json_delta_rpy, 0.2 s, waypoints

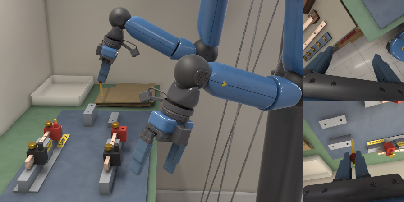R 470 -297 225, 30 -10 -95, 29 96 -1, 14. L 411 275 189, 37 7 -93, -82 -45 -36, 94. Base. Camera 562 908 597, -21 -91 -36, -98 22 0

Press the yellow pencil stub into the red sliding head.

{"right": {"position": {"x": -13.9, "y": 50.2, "z": 2.2}, "rotation": {"roll": 0.6, "pitch": 0.3, "yaw": 3.4}, "grip": 0.00}, "left": {"position": {"x": 0.0, "y": -0.2, "z": 0.1}}, "base": {"forward": -0.2, "left": -0.1, "turn_left": 0.0}}
